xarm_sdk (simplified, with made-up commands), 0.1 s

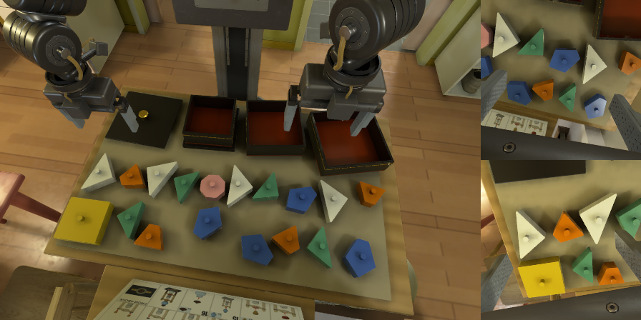R 573 -229 219, 0 0 -100, -1 100 0, 110. L 597 211 303, 0 0 -100, 0 100 0, 110. Base. Camera 884 85 696, -46 -3 -89, -8 100 1
right.set_servo_cartesian([573.1, -228.8, 218.7, 180.0, 0.0, -179.5])
right.set_gripper_position(850)
left.set_servo_cartesian([597.1, 211.3, 302.7, 180.0, 0.0, 179.8])
left.set_gripper_position(850)
base.move(0.0, 0.0, 0.0)

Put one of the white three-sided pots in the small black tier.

right.set_servo_cartesian([577.5, -219.5, 201.5, 180.0, 0.0, -173.5])
right.set_gripper_position(541)
left.set_servo_cartesian([600.1, 220.8, 283.6, 180.0, 0.0, 175.3])
left.set_gripper_position(541)
